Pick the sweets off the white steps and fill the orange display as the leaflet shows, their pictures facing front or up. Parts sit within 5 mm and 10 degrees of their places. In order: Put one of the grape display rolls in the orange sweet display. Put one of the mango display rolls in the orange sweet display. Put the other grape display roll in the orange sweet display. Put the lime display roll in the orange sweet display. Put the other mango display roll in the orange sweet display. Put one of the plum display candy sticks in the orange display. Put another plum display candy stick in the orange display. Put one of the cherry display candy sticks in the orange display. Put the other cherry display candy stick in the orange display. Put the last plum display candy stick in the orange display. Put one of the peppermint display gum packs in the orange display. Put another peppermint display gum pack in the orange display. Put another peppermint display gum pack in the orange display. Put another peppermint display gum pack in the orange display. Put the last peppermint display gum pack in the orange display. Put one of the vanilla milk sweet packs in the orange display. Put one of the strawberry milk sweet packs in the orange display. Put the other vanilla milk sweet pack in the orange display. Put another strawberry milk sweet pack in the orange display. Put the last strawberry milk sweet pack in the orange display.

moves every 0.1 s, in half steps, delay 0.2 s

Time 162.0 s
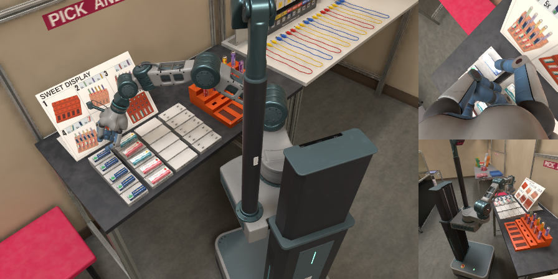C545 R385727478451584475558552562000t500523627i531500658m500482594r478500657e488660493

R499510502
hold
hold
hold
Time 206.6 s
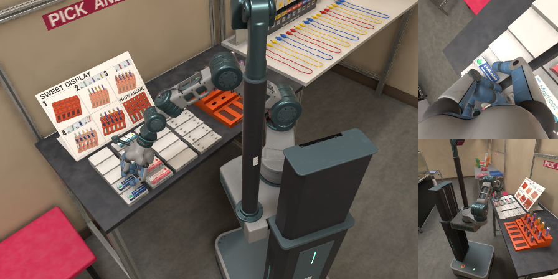C545 R411743448452583471554554564000t500523627i524500657m500482594r476500658e504652480

Rr499500499
R500502500
hold
hold
Ri492500500
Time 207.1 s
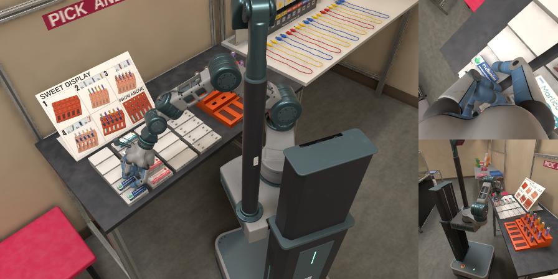C545 R411744448452583471554554564000t500523627i524500657m500482594r476500657e503653480

Ri492500501r508500501
Ri492500501
R500500500i492500500
Ri492500500
Ri490500498
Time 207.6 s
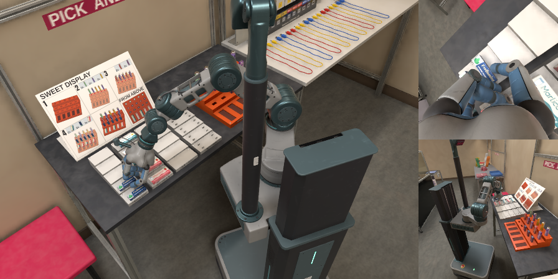C545 R412744447452583471554554564000t500523627i518500658m500482594r478500658e503653479

Ri488500496
Ri487500493
Ri490500494
hold
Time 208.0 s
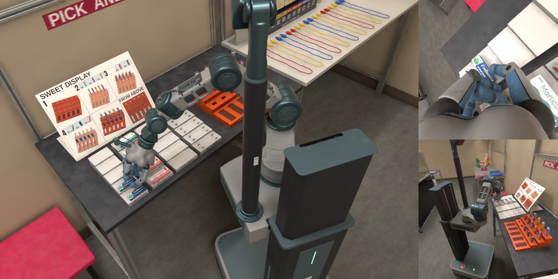C545 R411744448451582471554554564000t500523627i515500660m500482594r477500660e503653480

hold
R500488500
R500470500
R498452499
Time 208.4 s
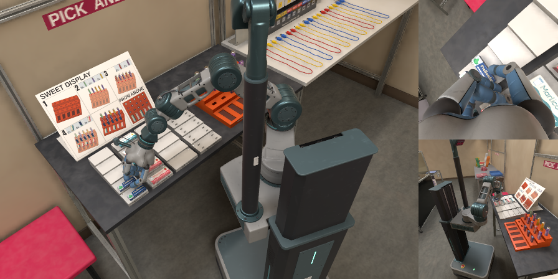C545 R411744448452582471554554564000t500523627i514500658m500482594r476500660e503653480

R500450500
R500466500
hold
hold
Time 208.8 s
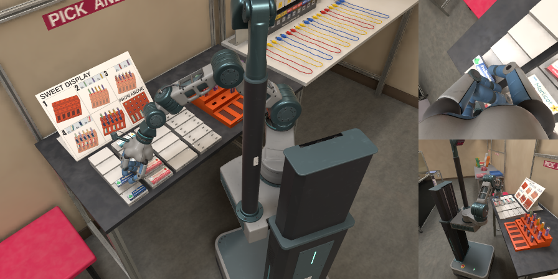C545 R411736448451582471554554564000t500523627i513500658m500482594r476500661e506650480

hold
hold
R510494513505496498500
R520490525510490497500
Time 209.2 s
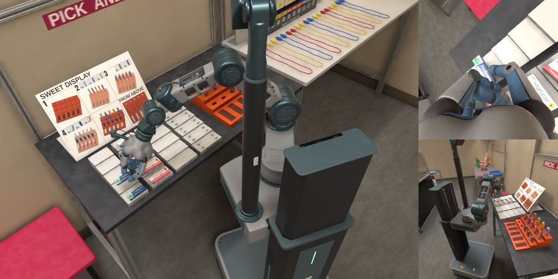C545 R411734448452583471554554564000t500523627i513500658m500482594r476500661e506649480

R536488545517482496500
R547490560522478494500e531490514
R554492569525474493500
R559492573527472491500
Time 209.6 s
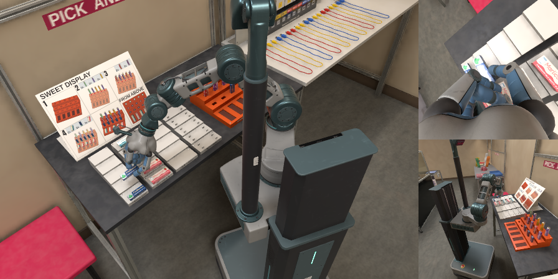C545 R417733454456586474549547573000t500523627i513500658m500482594r476500661e509647482

R559492573527472491500
R561492574527472491500
R561492574529472492500
R561492574529472492500
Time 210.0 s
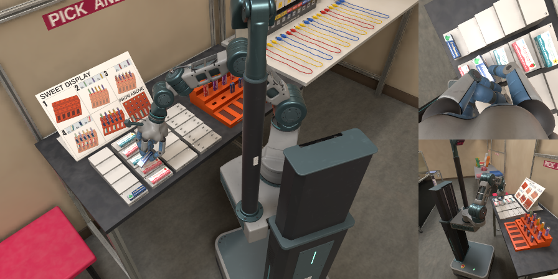C545 R429731469464592483535530589000t500523627i513500658m500482594r476500661e517644485

R559492573529474492500
R561494574528474490500
R561494574528472490500
R561492574530472490500
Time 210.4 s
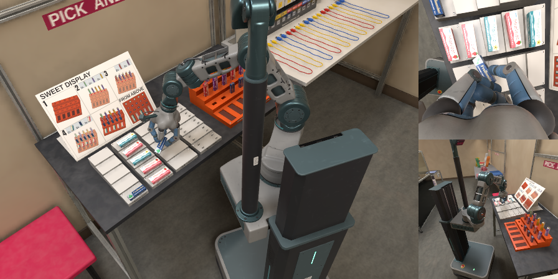C545 R441730485471596496518510598000t500523627i513500658m500482594r476500661e526640486

R561492574529472492500
R562492572529472492500
R561494574529472492500
R561494574529474492500
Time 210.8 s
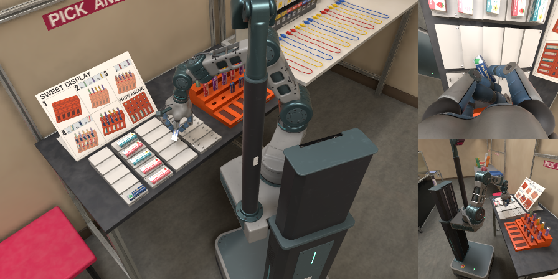C545 R454728501476597509498490599000t500523627i513500658m500482594r476500661e534636486

R561494574529474492500
R561492574529474492500
R559492573529472492500
R561492574529472492500
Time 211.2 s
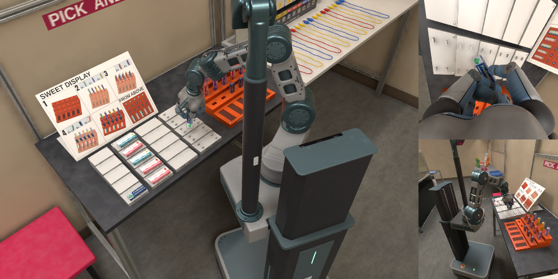C545 R467727517477594524477471593000t500523627i513500658m500482594r476500661e543633486

R561494574529472492500
R562494572529474492500
R562494572529474492500
R561492574529474492500
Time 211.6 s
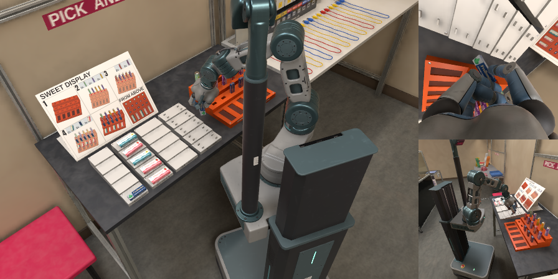C545 R479725532476589538458455579000t500523627i513500658m500482594r476500661e552632485

R563492575527472491500
R562494572527472491500
R555500567526476493500
R546506557524480494500
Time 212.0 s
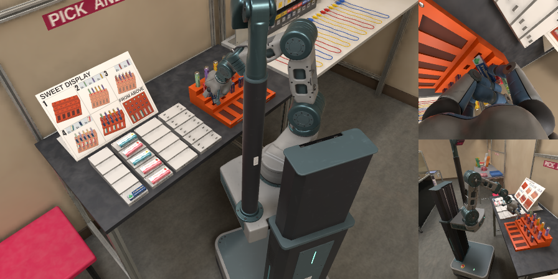C545 R492724548472582550441444559000t500523627i513500658m500482594r476500661e560631484

R526516538514486497500
R507522520e490514509
R499520508
R499510502
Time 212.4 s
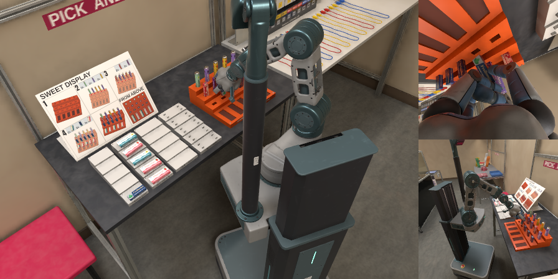C545 R500726559467576556433439543000t500523627i513500658m500482594r476500661e563631485

R499504502500500500500
hold
hold
hold
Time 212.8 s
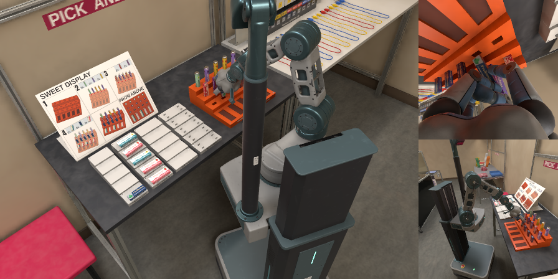C545 R499728559467576557433439543000t500523627i513500658m500482594r476500661e562632486

hold
R501504498
R501510498
R501512498501500498500
R500510500
R496504499
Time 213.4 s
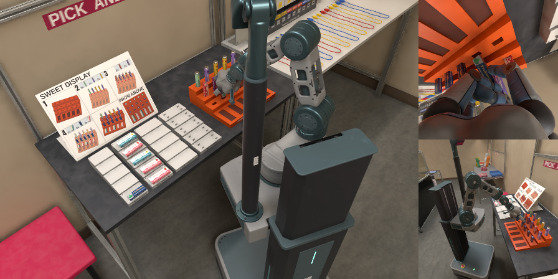C545 R499729559467576557433439542000t500523627i513500658m500482594r476500661e561632486

R496502500501500503500
R496502500501500507500
R500502500504502512500
R510506496508502523500
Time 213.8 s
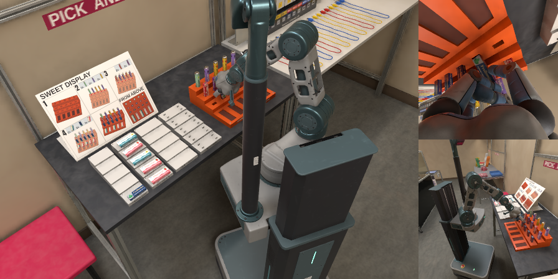C545 R499730559468575557433439542000t500523627i513500658m500482594r476500661e560633487

R516510491511502532500
R523514492513502537500
R520516493511502537500e509516504
R515520495507500525500
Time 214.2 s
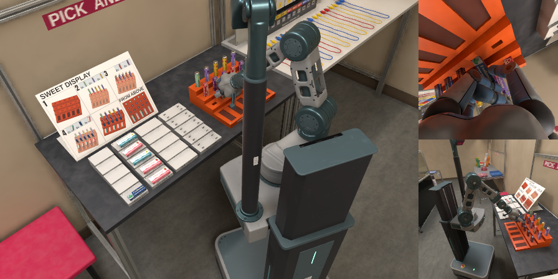C545 R500731559458567561443428540000t500523627i513500658m500482594r476500661e562633486

R508522497
R503516499
hold
hold
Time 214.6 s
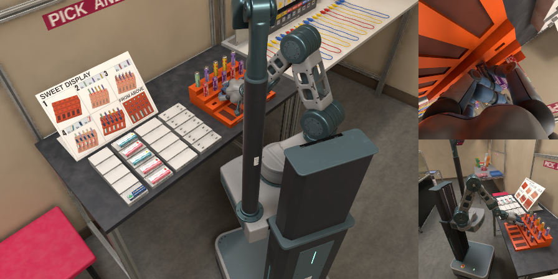C545 R503735558447555565457417536000t500523627i513500658m500482594r476500661e562637488

hold
R499500502
Ri508500500r499500498
Rr495500499
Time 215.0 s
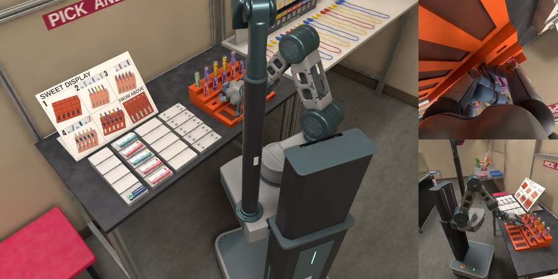C545 R503736558447555565457417536000t500523627i513500658m500482594r476500661e561637489

Ri508500500r493500499
Ri508500499r500500497
Ri506500500r505500498
Ri503500500
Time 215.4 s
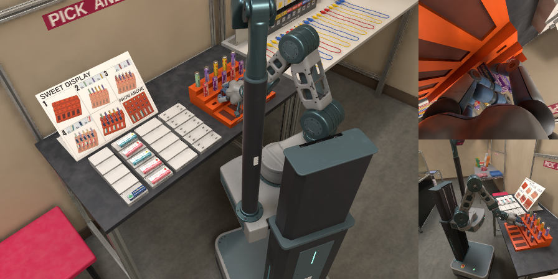C545 R503736558447555565457417536000t500523627i520500658m500482594r472500660e561637489

hold
Rr502500500
Rr502500500
hold
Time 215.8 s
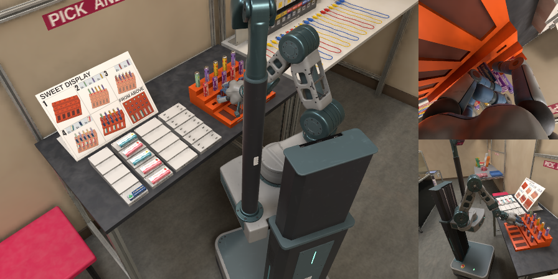C545 R503736558447555565457417536000t500523627i525500657m500482594r476500658e561637489

Rr503500499
Rr504500499
Rr504500499
Rr504500499
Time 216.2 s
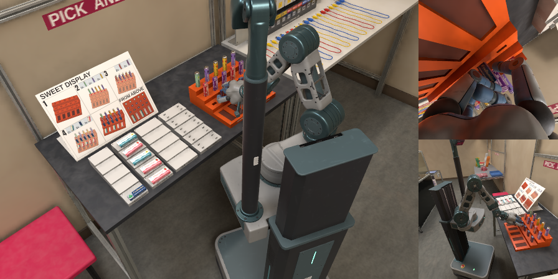C545 R503736558447555565457417536000t500523627i524500657m500482594r477500658e561637489

R506494496
R518486488498502499500
R516480470493506501500r502500498e529486455
R497480447481512503500r500500499e524486441
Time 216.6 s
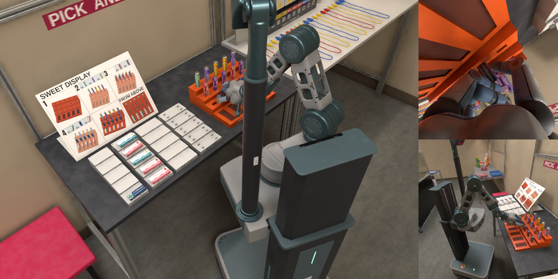C545 R503735558447555565457417536000t500523627i524500657m500482594r479500658e562637488

R474484431474516505500r498500500
R454492426470520505500r497500501
R443498426468522504500
R440498424468522504500
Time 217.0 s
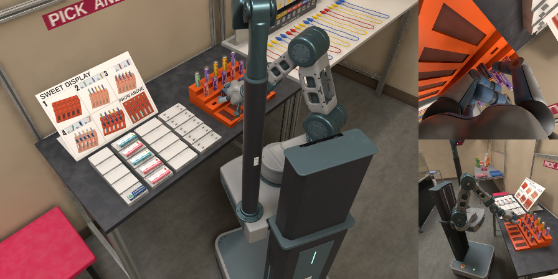C545 R503731548451561562462421547000t500523627i524500657m500482594r480500656e566634478

R440498422468522504500e479492498
R442500423468522504500e475490514
R442500425468522504500e471492523
R440500424468522504500e468494526
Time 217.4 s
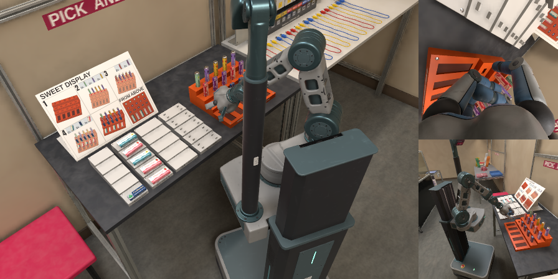C545 R492731532457572554474433569000t500523627i524500657m500482594r478500657e563633474

R440500424468522504500e464494526
R441500427468522504500e458496524
R442500425468520504500e457496522
R442500423468520504500e457498517
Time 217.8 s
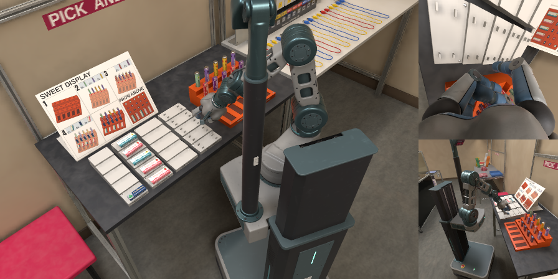C545 R480732516462582543488450586000t500523627i524500657m500482594r478500657e557631479

R442500423468522504500e454500512
R442500425468522504500
R443500426468520504500
R443500426468520504500
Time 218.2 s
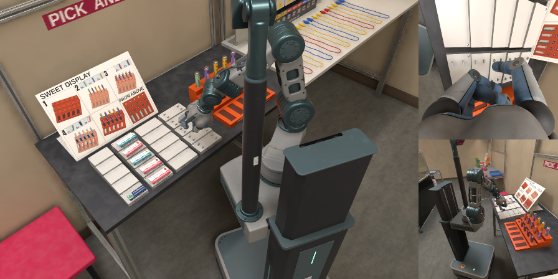C545 R468732500465589529504471596000t500523627i524500657m500482594r478500657e548631482

R443498426467522506500
R442500425467522506500
R444500424467520506500
R443500426469520507500
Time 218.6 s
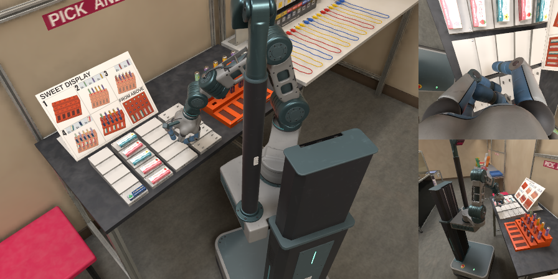C545 R456732484466593514520493598000t500523627i524500657m500482594r478500657e539632482

R443500426469520507500
R443500426467522506500
R443500426467522506500
R444500424467520506500
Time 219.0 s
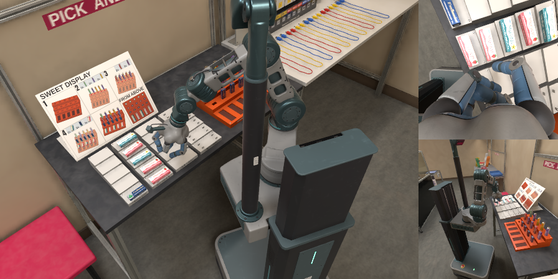C545 R445732467463593498534515593000t500523627i524500657m500482594r478500657e530634480

R444502424467520506500
R445502427467522506500
R448504430470520505500
R453508438472518506500
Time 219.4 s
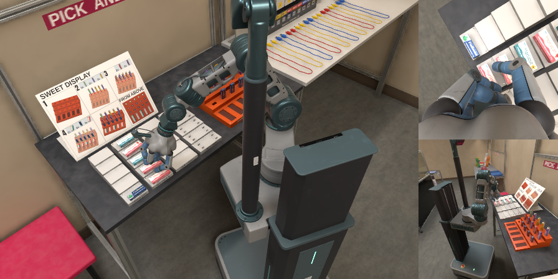C545 R433732451458589483547537580000t500523627i524500657m500482594r478500657e520638479

R466516456478514506500
R483522478488508504500
R496520494
R500514500
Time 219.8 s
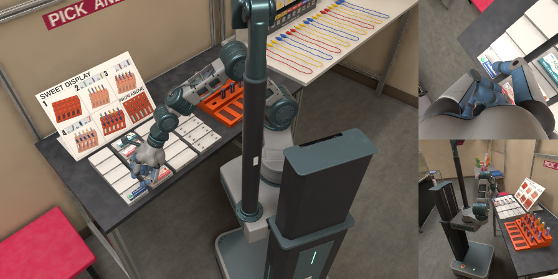C545 R423734438453584473555552565000t500523627i524500657m500482594r478500657e512642476

R500508500499500502500
hold
hold
hold
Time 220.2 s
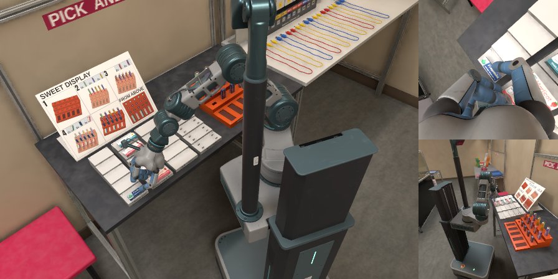C545 R423737437452583472556554563000t500523627i524500657m500482594r478500657e511643475

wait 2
R499520502
R497538503e489522496
R497546503e487526495
R499536502e486516497
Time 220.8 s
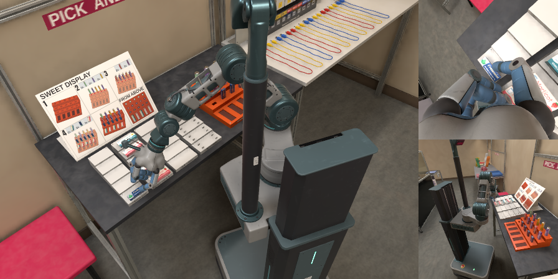C545 R423738437452583471556554563000t500523627i524500657m500482594r478500657e510643475

R500522500499500502500
hold
hold
Rr500500501
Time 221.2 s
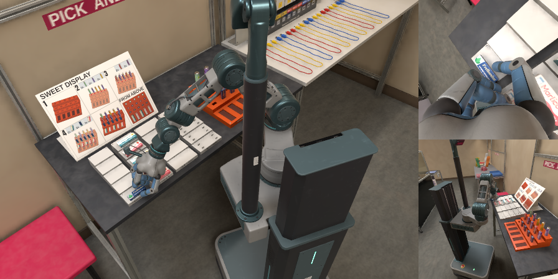C545 R422746438451583471555554563000t500523627i524500657m500482594r478500657e507647474

hold
Ri492500500r508500500
Rr508500500
Ri492500500r508500500
Ri491500500r508500500
